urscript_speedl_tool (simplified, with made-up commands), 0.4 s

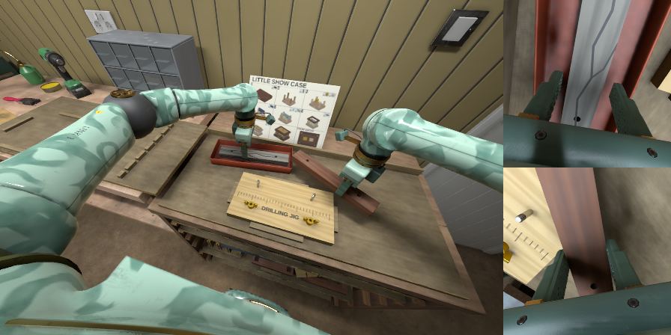R 277 416 275, 0 100 0, 75 0 66, 43. L -20 457 476, 1 100 0, -18 0 -98, 56. Base. Head 17 50. Camera 523, 0 77 64, 100 0 0

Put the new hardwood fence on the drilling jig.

right: speedl(in_tool([0.160, -0.097, 0.000, 0.01, 0.00, -0.67]), a=5)
right: rq_move(179)
left: speedl(in_tool([-0.014, 0.107, -0.148, 0.00, 0.01, 0.08]), a=5)
left: rq_move(126)
set_base([0.000, 0.000, 0.000])
set_head([0.00, 0.00])
